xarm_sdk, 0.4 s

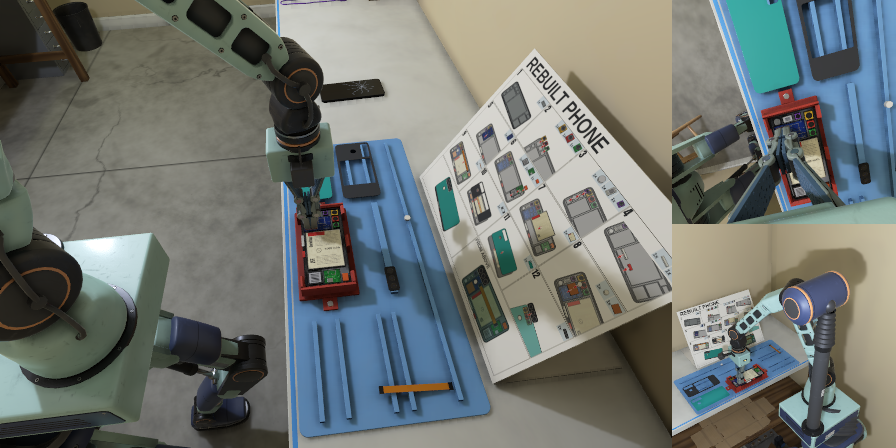R 354 195 40, 1 1 -100, 100 0 1, 0. Camera 368 -263 578, 4 63 -78, 99 -11 -3
arm.set_servo_cartesian([354.5, 194.7, 40.2, 179.6, -0.4, 90.0])
arm.set_gripper_position(0)

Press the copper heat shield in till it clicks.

arm.set_servo_cartesian([362.5, 195.3, 49.2, 179.7, -0.4, 94.5])
arm.set_gripper_position(86)
